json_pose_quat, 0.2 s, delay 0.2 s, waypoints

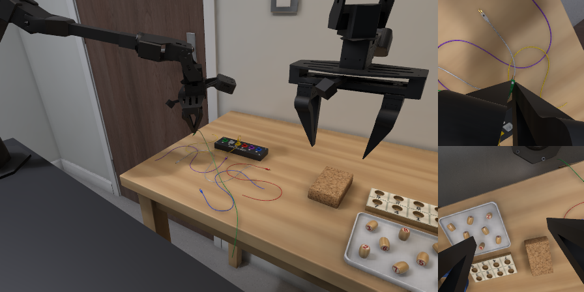R 340 -276 207, 0 -1 -100, -3 100 -1, 66. L 466 120 81, 13 6 -99, 74 66 13, 3. Camera -28 -357 383, 69 55 -46, 61 -79 -2
{"right": {"position": [0.340, -0.276, 0.207], "rotation": [0.001, -0.014, 1.000, -0.006], "gripper": 0.066}, "left": {"position": [0.466, 0.120, 0.081], "rotation": [0.048, 0.407, 0.911, 0.052], "gripper": 0.003}}

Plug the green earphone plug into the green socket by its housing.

{"right": {"position": [0.340, -0.275, 0.207], "rotation": [-0.004, -0.014, 1.000, -0.010]}, "left": {"position": [0.506, 0.094, 0.081], "rotation": [0.278, 0.115, 0.954, -0.021], "gripper": 0.000}}
